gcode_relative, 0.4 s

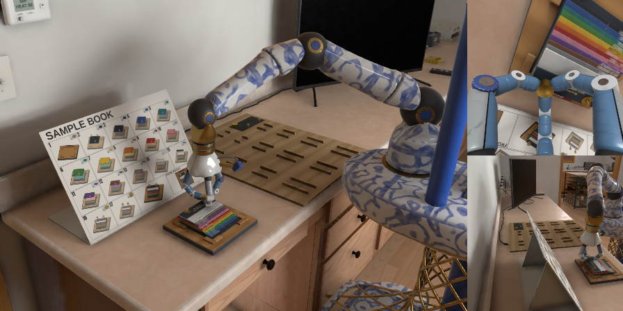R 443 442 807, 0 -1 -100, 6 100 -1, 15, tips 0 -16 132, 14 8 132, -12 7 131. Base. Camera -313 1235 1492, 57 -69 -45, -77 -64 1

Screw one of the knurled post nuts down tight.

G91 G1 X0.9 Y-1.6 Z-0.5 A0.1 B-0.1 C-47.8 S0.4
